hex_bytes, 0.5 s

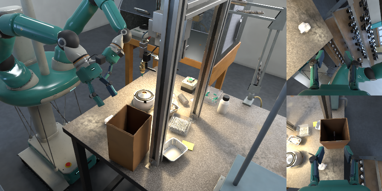R -109 471 607, 57 74 -36, -53 0 -85, 60. L -188 535 868, -49 57 -66, -72 -69 -7, 60. Camera 714, 3 60 80, 100 -4 0

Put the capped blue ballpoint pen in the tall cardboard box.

done
